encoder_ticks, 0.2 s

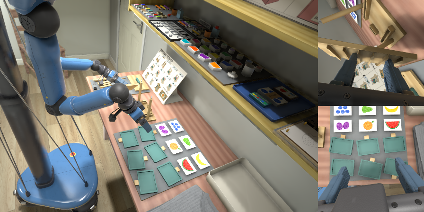R joints 36 -6 133 19 -99 -42, 420 -380 299, 53 0 -85, 19 -98 12, 94. L joints 2 -18 100 56 -38 -11, 479 118 153, 75 -48 -46, -2 67 -74, 52. Torso joints 831. Base. Camera 133 -960 954, 40 66 -64, 91 -39 17
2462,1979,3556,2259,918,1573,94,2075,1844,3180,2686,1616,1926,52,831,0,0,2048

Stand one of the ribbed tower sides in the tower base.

2462,1979,3556,2259,919,1573,94,2012,1852,3168,2792,1655,1947,44,831,0,0,2048
